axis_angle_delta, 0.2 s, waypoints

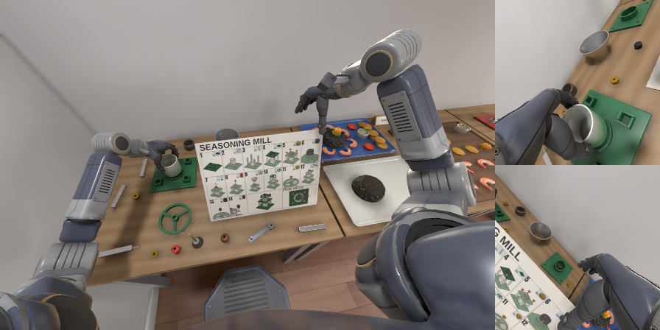R 503 -278 301, 0 0 -100, 97 25 0, 96, tips 15 -12 123, 21 106 124, 4 106 125, -13 107 122, -28 104 102. L 592 239 85, 0 0 -100, -87 50 0, 65, tips 15 -6 124, 24 -86 126, 6 -86 125, -10 -43 55, -22 -42 51. Base. Camera 108 -13 622, 61 -10 -79, -17 -99 0

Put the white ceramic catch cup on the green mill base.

right position: 0.0 0.0 0.0; rotation: -0.11 -0.97 0.21 0.6
left position: -0.1 0.1 -0.1; gripper: 5.1; thumb: 0.0 -1.5 -0.1; index: -0.1 0.7 0.0; middle: 0.0 0.7 -0.1; ring: 0.0 0.1 0.0; little: 0.0 0.0 0.0
base: 0.0 0.0 0.0
